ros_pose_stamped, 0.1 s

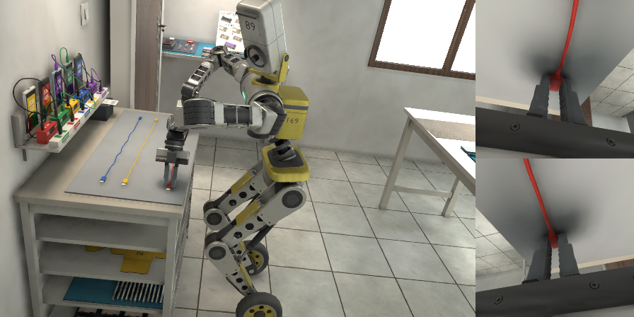R 303 -350 21, -5 -42 -90, 99 -11 0, 11. L 367 222 21, 5 42 -91, -99 11 0, 15. Base. Camera 355 1512 792, -15 -88 -45, -99 10 13
right_pose: {position: {x: 0.3028, y: -0.3500, z: 0.0211}, orientation: {x: 0.728, y: 0.650, z: -0.164, w: 0.146}}
right_gripper: {position: 0.0111}
left_pose: {position: {x: 0.3675, y: 0.2222, z: 0.0211}, orientation: {x: -0.650, y: 0.728, z: 0.143, w: 0.163}}
left_gripper: {position: 0.0147}
base: {forward: 0.0000, left: 0.0000, turn_left: 0.000}

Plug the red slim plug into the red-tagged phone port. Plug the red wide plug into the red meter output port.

right_pose: {position: {x: 0.3038, y: -0.3463, z: 0.0302}, orientation: {x: 0.733, y: 0.647, z: -0.155, w: 0.144}}
right_gripper: {position: 0.0000}
left_pose: {position: {x: 0.3685, y: 0.2189, z: 0.0312}, orientation: {x: -0.655, y: 0.725, z: 0.134, w: 0.164}}
left_gripper: {position: 0.0000}
